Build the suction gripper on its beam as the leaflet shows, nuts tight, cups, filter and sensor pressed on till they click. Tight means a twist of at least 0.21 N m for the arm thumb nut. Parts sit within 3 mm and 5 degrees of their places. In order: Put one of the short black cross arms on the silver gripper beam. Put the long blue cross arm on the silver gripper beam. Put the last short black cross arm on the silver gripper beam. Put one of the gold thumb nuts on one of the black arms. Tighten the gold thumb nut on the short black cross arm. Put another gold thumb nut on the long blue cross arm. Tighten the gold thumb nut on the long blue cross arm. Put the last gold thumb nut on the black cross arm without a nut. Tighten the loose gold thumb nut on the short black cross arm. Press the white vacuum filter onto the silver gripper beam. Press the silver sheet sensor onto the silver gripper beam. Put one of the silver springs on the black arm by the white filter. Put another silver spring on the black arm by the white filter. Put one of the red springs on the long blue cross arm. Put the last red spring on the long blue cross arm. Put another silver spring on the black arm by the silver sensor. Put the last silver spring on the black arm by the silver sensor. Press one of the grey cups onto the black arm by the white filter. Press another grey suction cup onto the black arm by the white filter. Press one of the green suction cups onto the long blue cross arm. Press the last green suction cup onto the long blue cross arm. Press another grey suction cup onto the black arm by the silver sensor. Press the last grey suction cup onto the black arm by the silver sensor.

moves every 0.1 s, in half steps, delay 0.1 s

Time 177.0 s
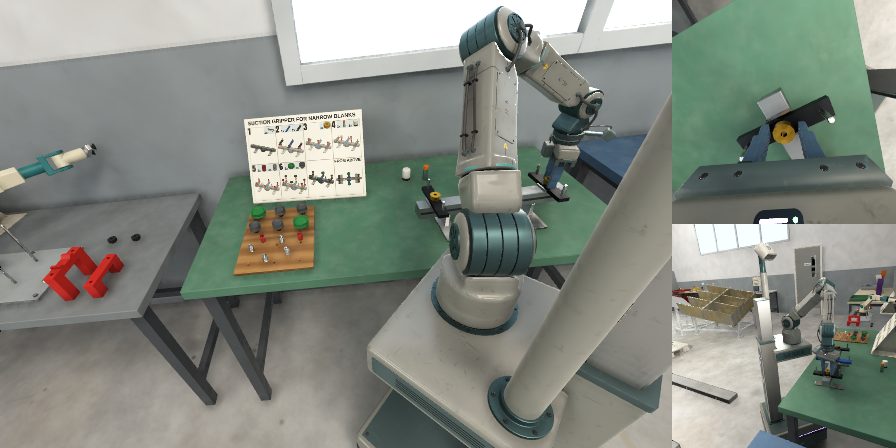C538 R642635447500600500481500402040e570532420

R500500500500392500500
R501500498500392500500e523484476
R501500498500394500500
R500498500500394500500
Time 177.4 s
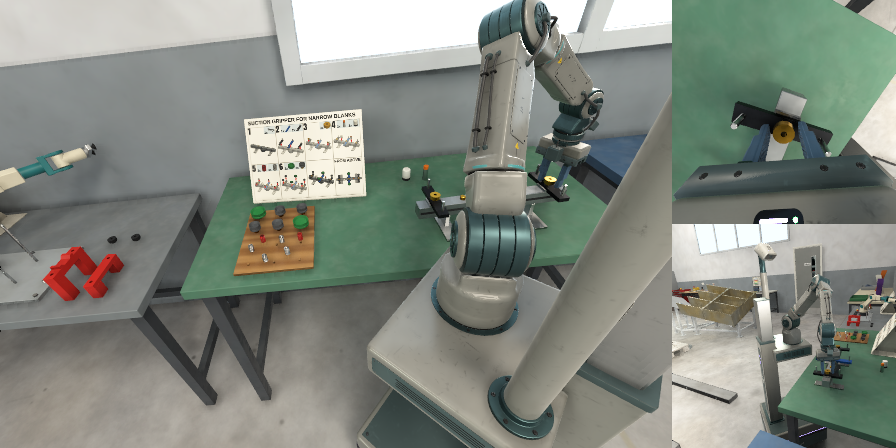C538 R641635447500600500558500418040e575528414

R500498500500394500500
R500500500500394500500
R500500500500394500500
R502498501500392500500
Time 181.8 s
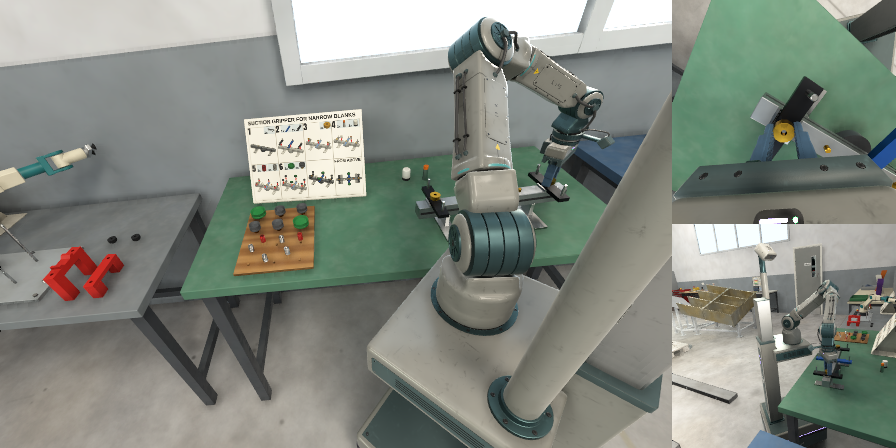C538 R641635447500600500424500435027e566537424

R503500499500542500500
R501500498500542500500
R501500498500542500500
R502500496500538500500
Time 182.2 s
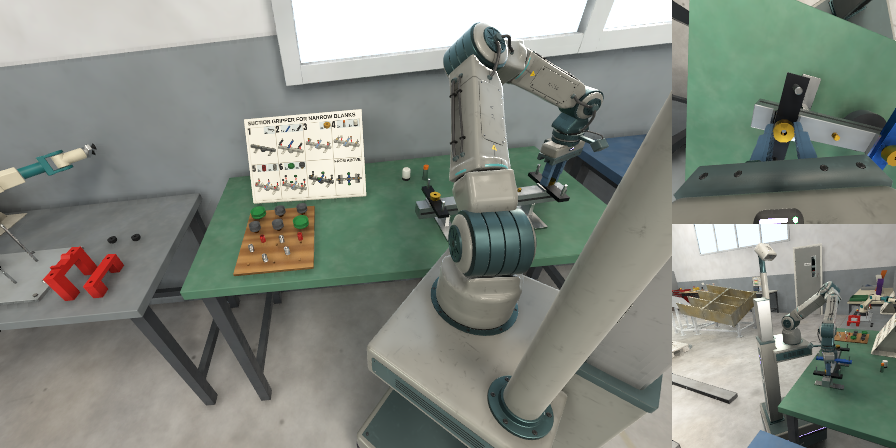C538 R641635447500600500409500458027e564539426

R502500496500528500500
R500500500500492500500
hold
hold
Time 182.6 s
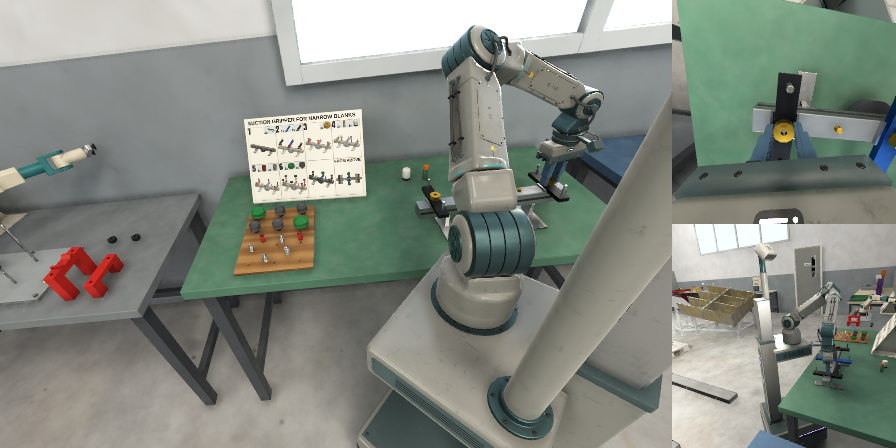C538 R641635447500600500404500471027e563540427

hold
hold
R500500500500500500500
R500500500500504500500
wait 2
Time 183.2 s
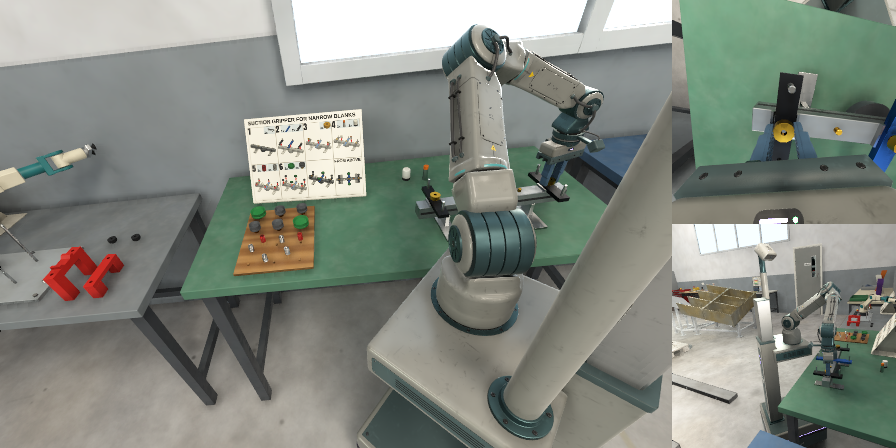C538 R641635447500600500405500469027e564540427

R500500500500508500500
R500500500500512500500
R500500500500510500500
hold
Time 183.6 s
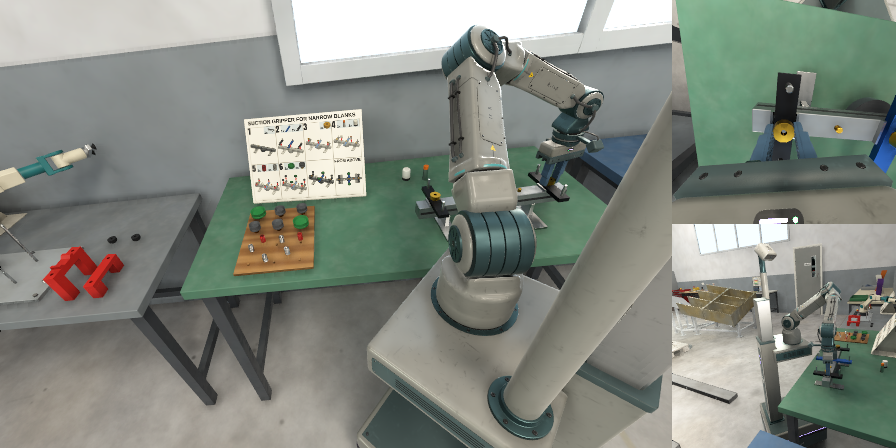C538 R641635447500600500404500472027e563540427

hold
R500500500500504500517
hold
hold
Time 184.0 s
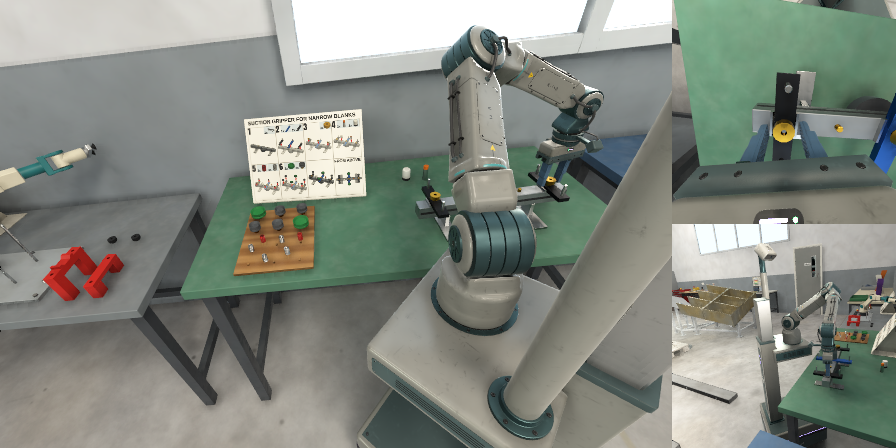C538 R641635447500600500403500475044e563540427

hold
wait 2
R498482499
R497460501500498500500
R487440507500490500500
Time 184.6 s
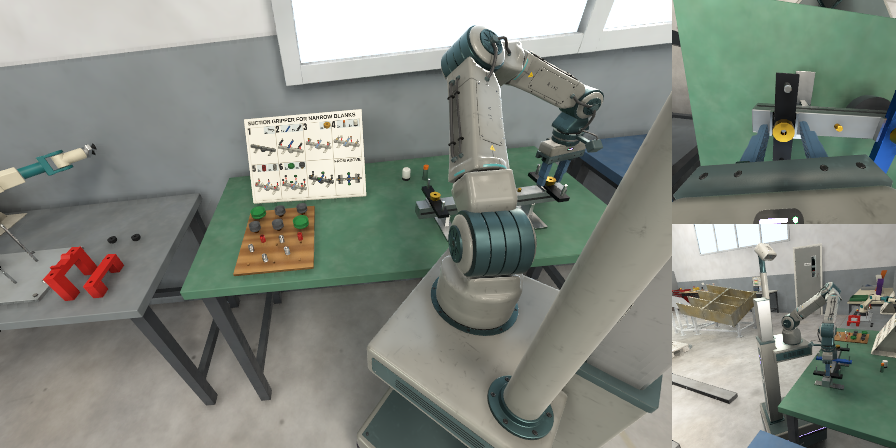C538 R641634447500600500403500475044e563540427

R473434518500482500500
R449444535500472500500
R429460547500462500500e451478482
R418480557500454500500
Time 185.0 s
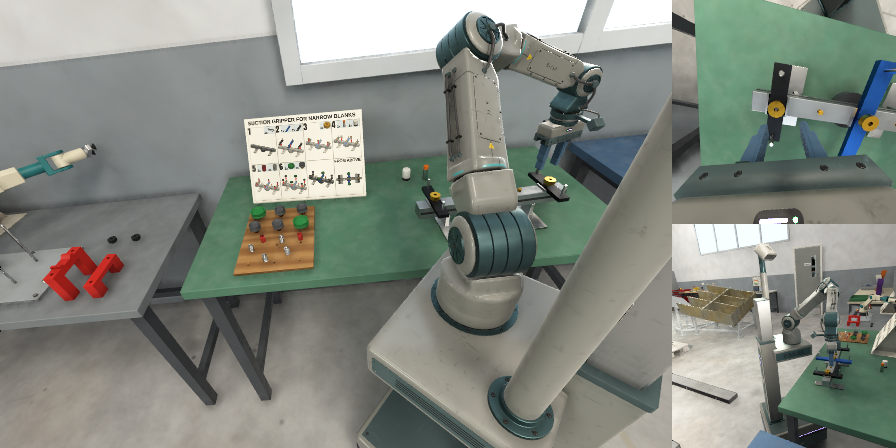C538 R635621451500600500407500463044e557533422

R414492560500448500500
R412502559500442500500
R412508559500438500500
R415514558500438500500
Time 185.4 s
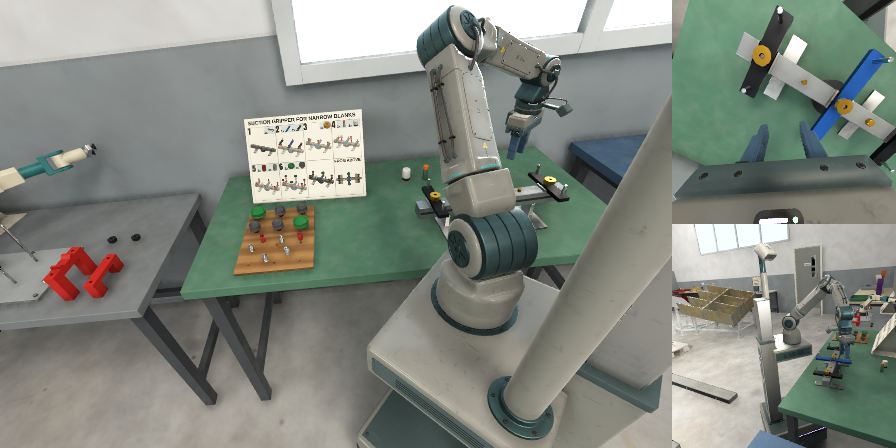C538 R617618464500600500428500431044e547530419

R418516557500438500500
R418518557500436500500
R418520557500434500500e474512507
R419522555500434500500
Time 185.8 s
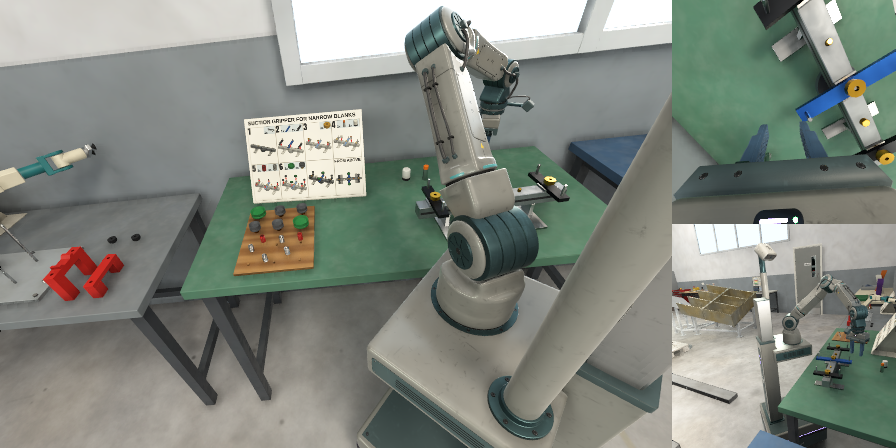C538 R599622477500600500468500405044e541530418

R419522555500436500500
R419522555500436500500
R416524556500438500500
R415524558500440500500
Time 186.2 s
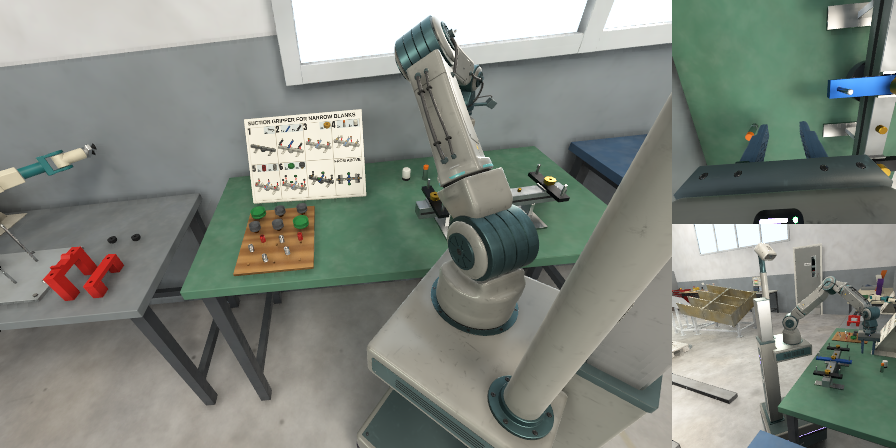C538 R581627489501600500517500401044e537534421

R415524558501442503500
R416528556501444503500
R419534555500450500500
R428538549500460500500
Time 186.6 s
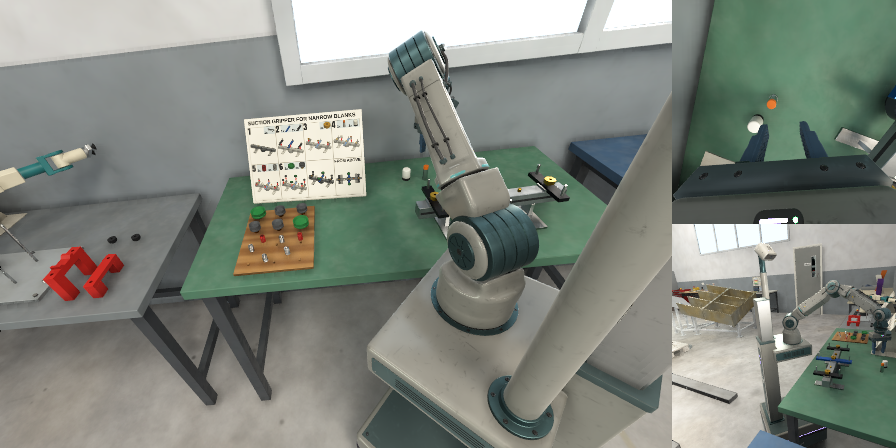C538 R565631500500600500553500415044e534541425

R442542540502468501500
R465540525502478501500
R483532512502488501500
R494518504
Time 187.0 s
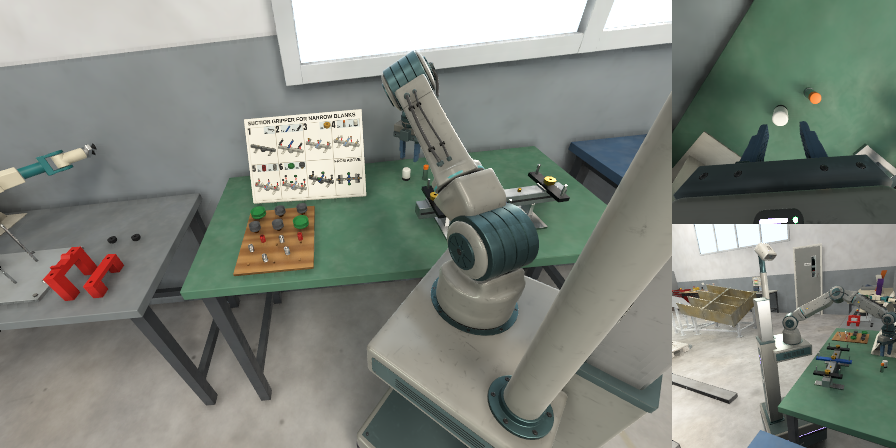C538 R551641510500600500576500435044e532550430

R499504502500498500500
R500500500
hold
hold
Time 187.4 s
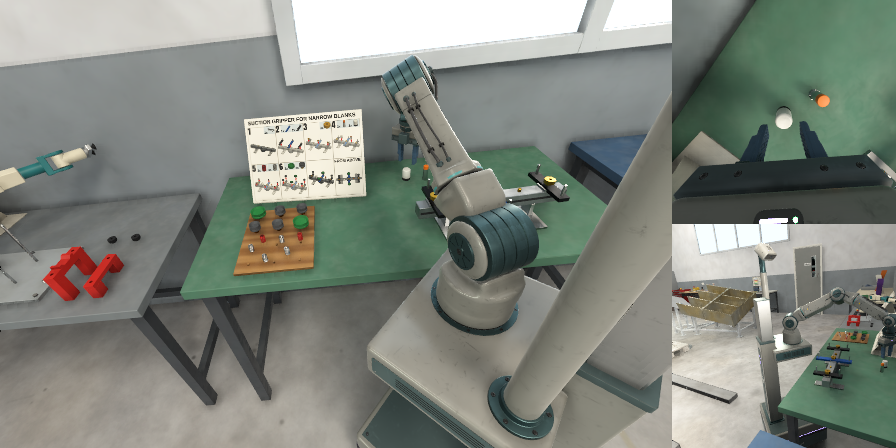C538 R550643511500600500578500437044e532551431

hold
R498510499e492506498
R499522497
R499534497
R500540500
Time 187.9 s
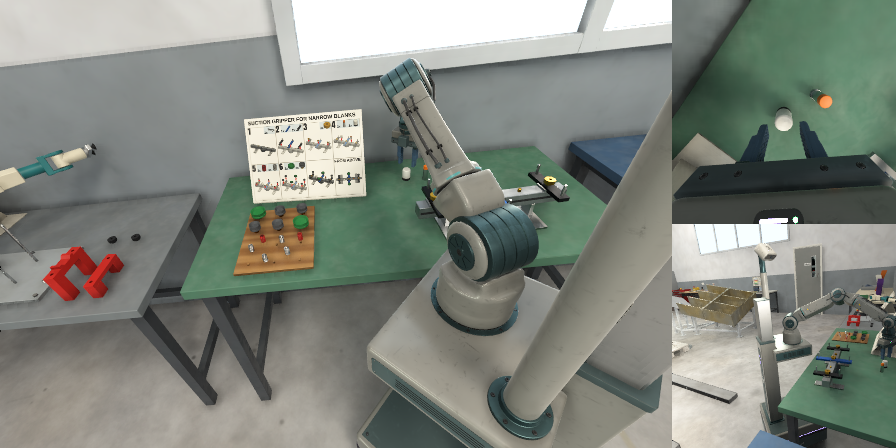C538 R550645510500600500578500437044e531553431

R500544500
R500542500
R500532500
R500522500
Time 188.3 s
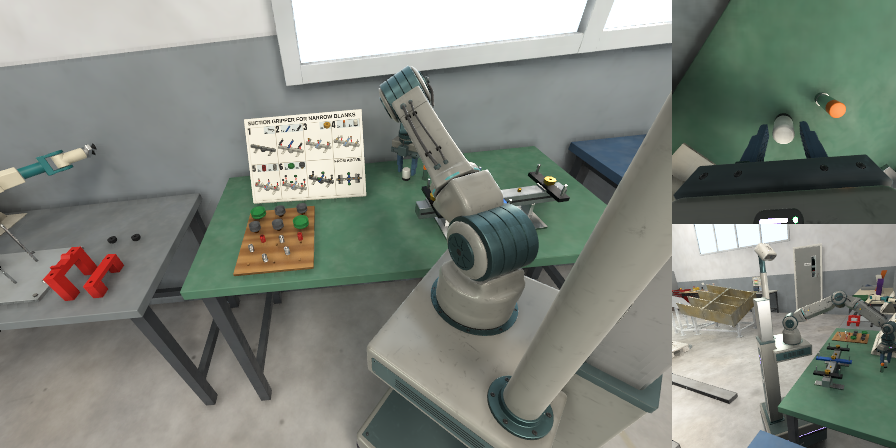C538 R550654510500600500578500437044e531557433

R500512500
R500504500
hold
hold
R500500500500500500460
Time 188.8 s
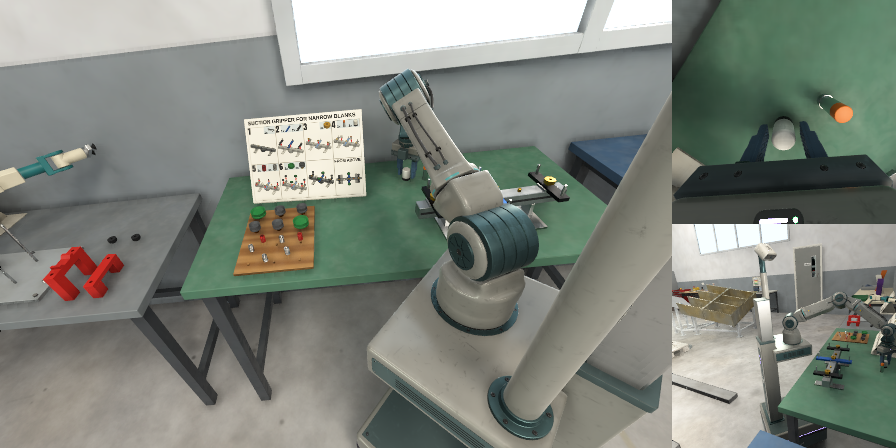C538 R550658510500600500578500437044e531559434

R500500500500500500460
R500500500500500500468
hold
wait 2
R501480498
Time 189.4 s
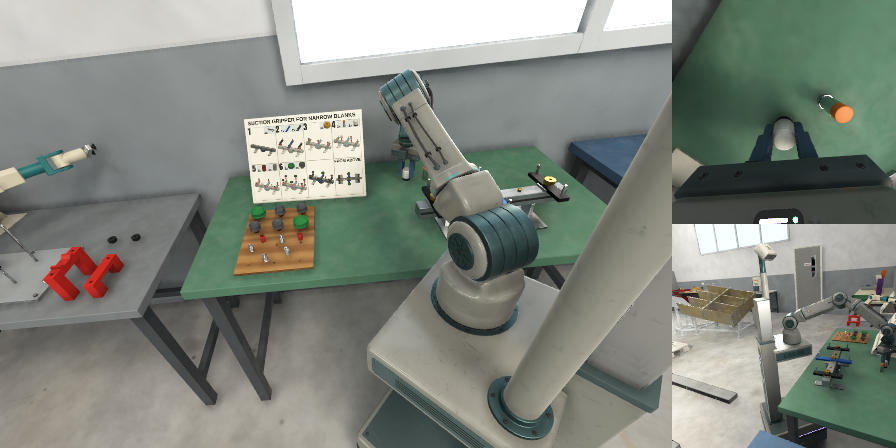C538 R550658510500600500578500437029e531559434

R503458495
R510440476500496500500
R520434452500490500500
R533436425500482500500
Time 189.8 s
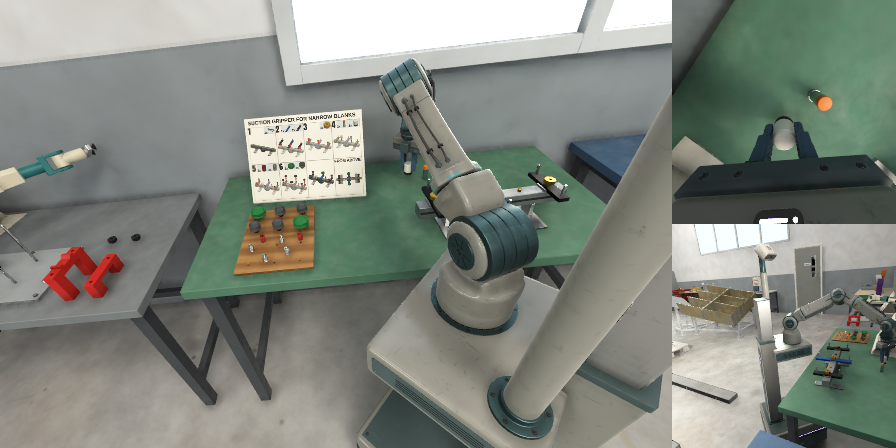C538 R551650508500600500578500438029e531553431

R545444406500478500500
R548454394498474499500e514412436
R550462391498472499500e518420433
R550470391498470499500
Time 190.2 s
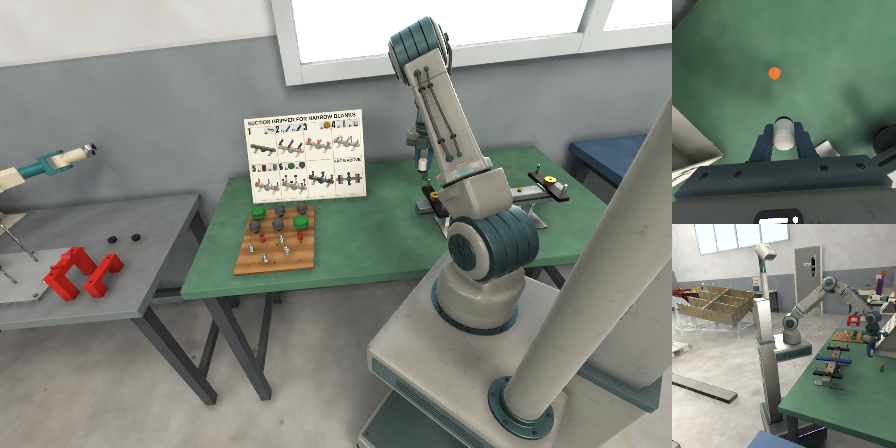C538 R560637486500600501588500453029e533533419

R552474387498470499500
R552474387498472499500
R550476391498474499500
R545480402498480499500
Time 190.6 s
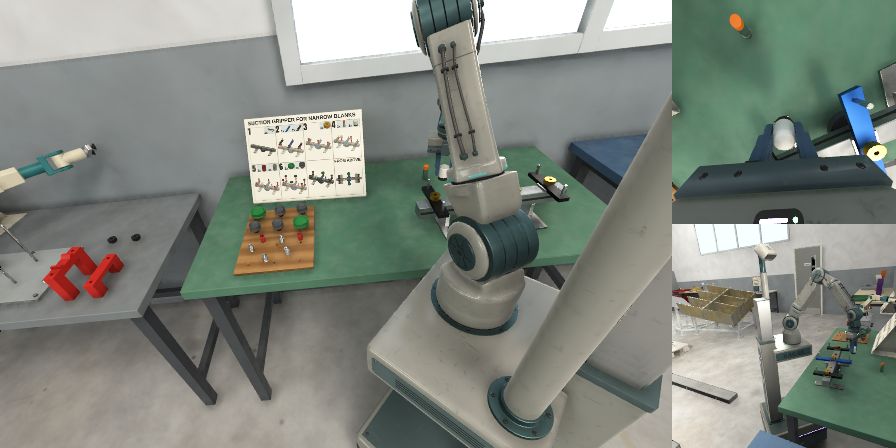C538 R571631462500600501596500473029e540517403

R539486417498484499500
R528498440498490499500
R518510464500494500500
R508510484
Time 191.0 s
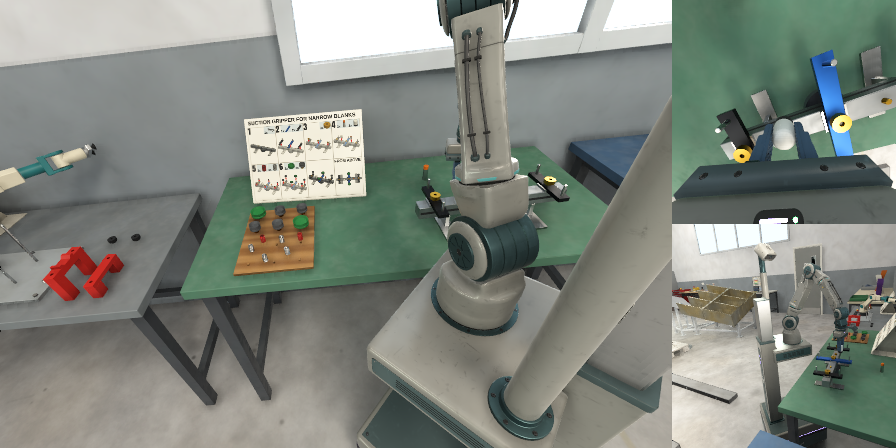C538 R578629446500600500599500484028e547510391

hold
hold
R500500500
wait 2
R499500497
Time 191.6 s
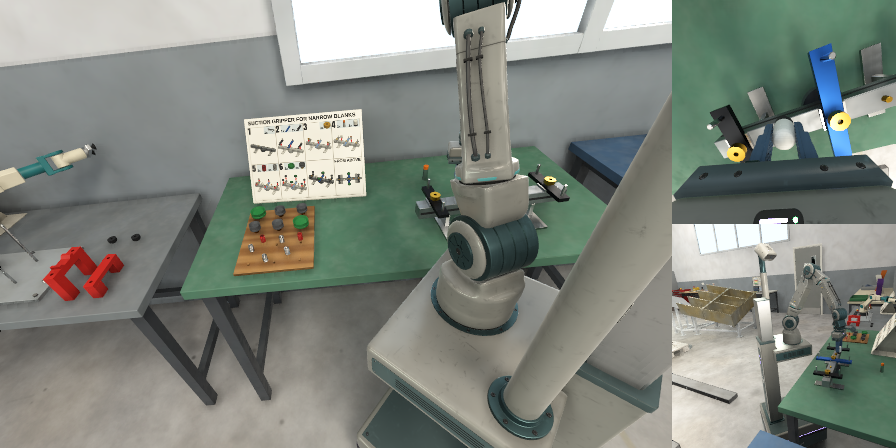C538 R579630445500600500599500484028e548509391

R499500493
R498500490
R499500488
R499502488
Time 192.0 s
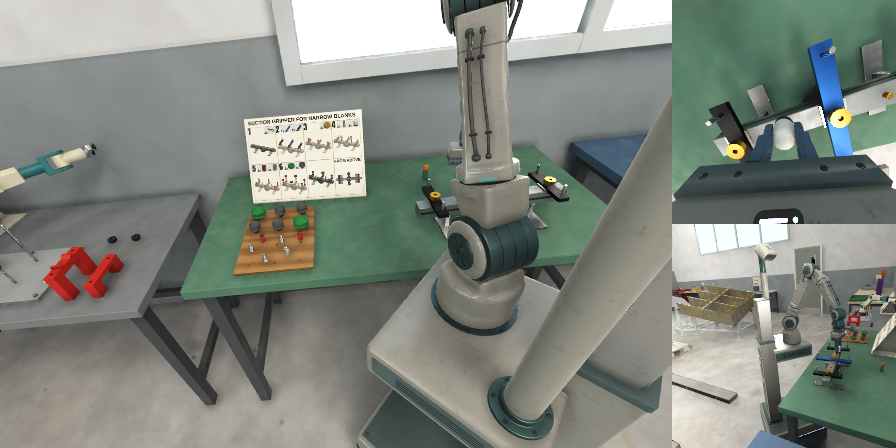C538 R578630444500600500599500484028e548509390

R499502488
R498502490
R498502490
R498504490
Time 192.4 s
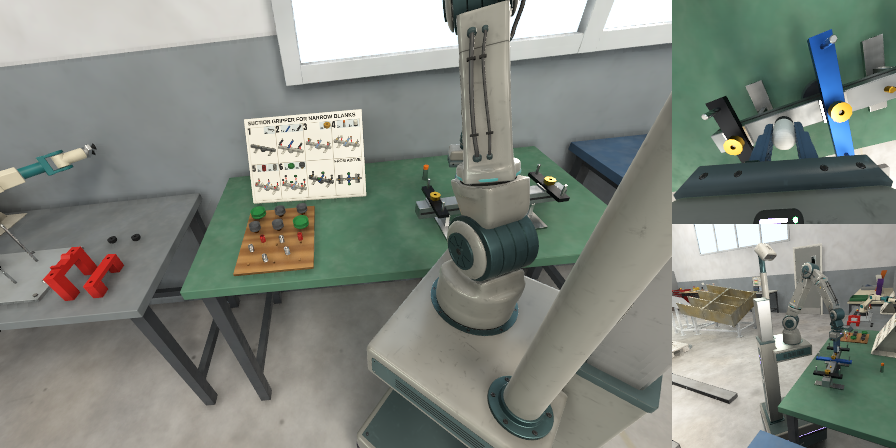C538 R578631441500600500599500484028e548508388

R498508495
R500510500
R502512501
R500512500
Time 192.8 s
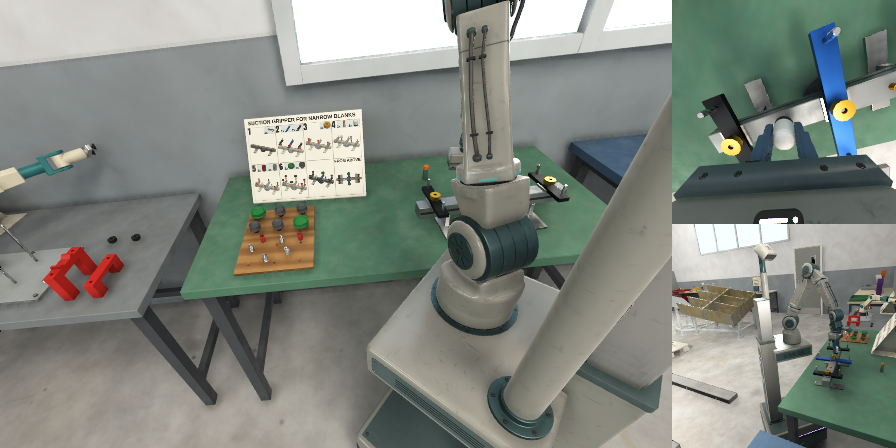C538 R578633440500600500599500484028e548508389

R500510500
R500510500
R500512500
R500512500
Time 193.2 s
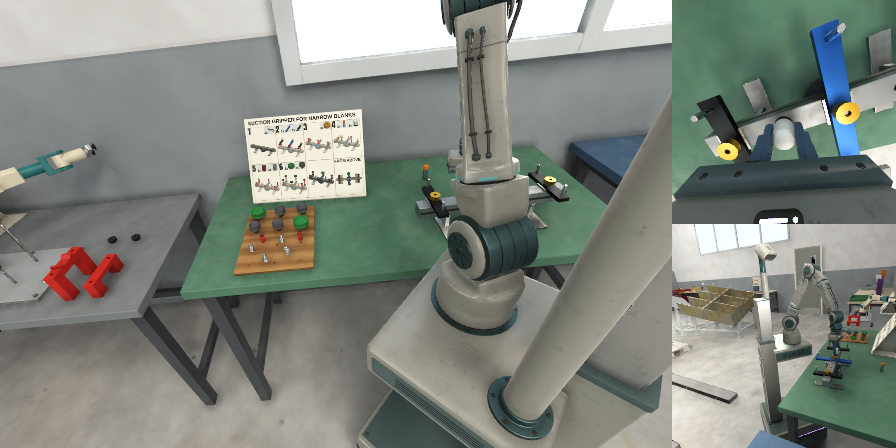C538 R578635440500600500599500484028e548509391

R500516500
R500500500
hold
hold
